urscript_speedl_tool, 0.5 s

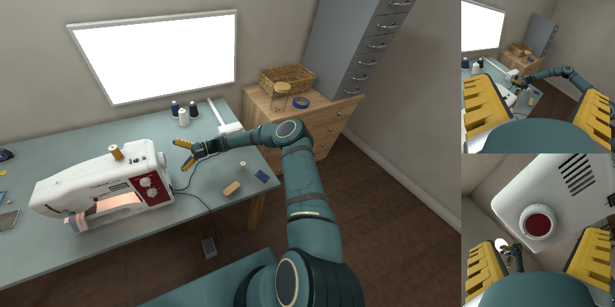R -219 575 492, -93 0 -37, 16 90 -41, 85. L -459 186 204, 69 7 72, 72 -25 -65, 87. Camera 794, 0 75 66, 100 0 0

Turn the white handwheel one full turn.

speedl(in_tool([-0.001, 0.000, 0.102, 0.00, 0.00, 0.00]), a=5) # right
rq_move(8) # right
speedl(in_tool([0.000, 0.000, 0.000, 0.00, 0.00, 0.00]), a=5) # left
rq_move(1) # left
